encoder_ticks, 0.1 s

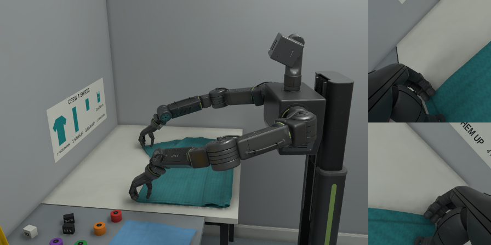R joints 73 45 -84 57 65 -44 31, 681 -381 22, 0 0 -100, 99 -17 0, 30, tips 12 18 104, 17 60 106, 3 61 105, -10 61 102, -23 63 92. L joints 85 30 -107 77 57 -44 57, 649 123 22, 0 0 -100, -99 17 0, 30, tips 13 -18 104, 17 -61 105, 3 -60 106, -11 -61 102, -24 -63 92. Torso joints 653. Base. Camera 456 1356 775, 1 -94 -34, -100 -1 -3
2876,2564,1087,2701,2783,1545,2403,30,12,18,104,17,60,106,3,61,105,-10,61,102,-23,63,92,3014,2385,831,2928,2698,1545,2699,30,13,-18,104,17,-61,105,3,-60,106,-11,-61,102,-24,-63,92,653,0,0,2048

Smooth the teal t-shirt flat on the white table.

2864,2555,1087,2685,2781,1559,2401,30,12,18,105,17,60,106,3,61,105,-10,61,102,-23,63,92,3000,2383,830,2920,2685,1555,2705,30,13,-18,104,17,-61,105,4,-60,106,-11,-61,102,-24,-63,92,653,0,0,2048
